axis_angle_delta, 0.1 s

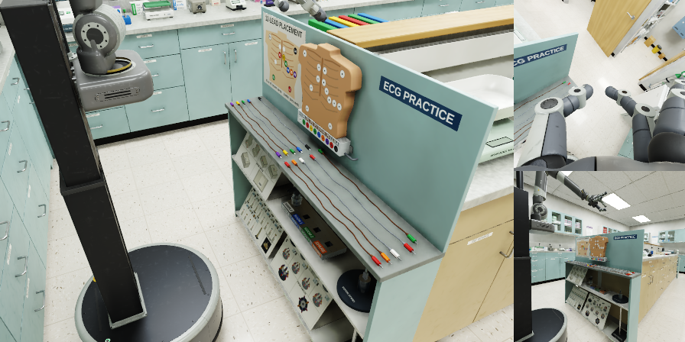R 489 -403 1402, 35 -77 -54, -71 -59 38, 21, tips 0 -23 176, 30 123 158, 0 21 178, -30 123 158. Base. Camera 4 -1159 1580, 33 76 -56, 91 -42 -2

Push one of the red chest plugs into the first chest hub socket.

position: 0.0 0.0 -0.3; rotation: -0.80 0.16 0.57 0.2; gripper: 2.1; thumb: 0.0 0.0 0.0; index: 0.0 0.1 -0.1; middle: 0.0 0.0 0.0; ring: 0.0 0.1 -0.1
base: 0.0 0.0 0.0
